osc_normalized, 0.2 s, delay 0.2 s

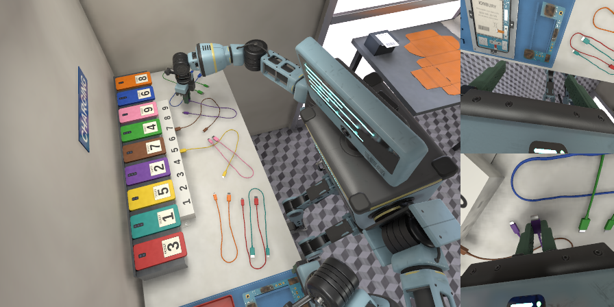R 500 -627 891, 1 1 -100, -53 -85 -1, 15. L 368 298 1093, 1 1 -100, -2 -100 -1, 110. Base. Camera 566 299 1857, -15 -51 -85, -96 29 0

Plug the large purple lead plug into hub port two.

[-0.135, 0.244, 0.067, -0.006, -0.007, 0.267, 1.00, 0.000, 0.000, 0.000, 0.000, 0.000, 0.000, -1.00, 0.000, 0.000, 0.000]
